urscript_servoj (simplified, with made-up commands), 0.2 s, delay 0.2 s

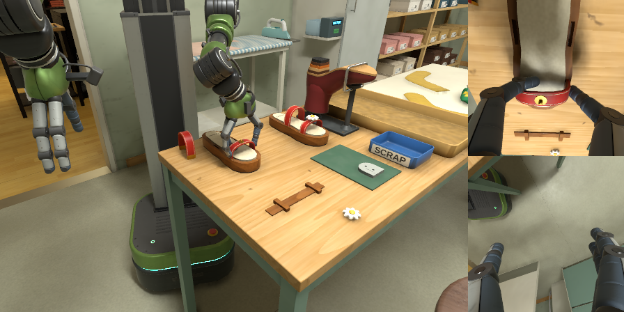R joints -5 56 19 4 -115 5, 660 -164 213, 0 0 -100, 100 0 0, 126, tips 0 -75 146, 12 74 147, -12 74 147. L joints -14 3 78 -35 -101 -53, 451 202 53, 9 4 -100, -36 93 0, 58, tips 0 40 144, 12 -17 143, -12 -51 146. Torso joints 799. Base. Camera 1189 25 455, -85 18 -50, 21 98 -1
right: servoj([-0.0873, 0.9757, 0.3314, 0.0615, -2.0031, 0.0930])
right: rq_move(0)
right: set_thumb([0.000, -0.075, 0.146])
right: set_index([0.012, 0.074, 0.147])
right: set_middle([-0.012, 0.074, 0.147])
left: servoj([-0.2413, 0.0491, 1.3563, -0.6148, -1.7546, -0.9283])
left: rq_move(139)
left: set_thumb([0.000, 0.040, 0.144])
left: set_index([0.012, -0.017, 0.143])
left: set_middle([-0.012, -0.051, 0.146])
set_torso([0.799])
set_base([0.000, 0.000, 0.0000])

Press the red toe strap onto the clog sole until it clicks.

right: servoj([-0.0870, 1.0342, 0.2115, 0.0599, -1.9429, 0.0887])
left: servoj([-0.2386, 0.0675, 1.3068, -0.6117, -1.7361, -0.9193])
left: rq_move(175)
left: set_thumb([0.000, 0.003, 0.133])
left: set_index([0.012, -0.008, 0.140])
left: set_middle([-0.012, -0.007, 0.138])
set_torso([0.798])
set_base([0.000, 0.000, -0.0005])
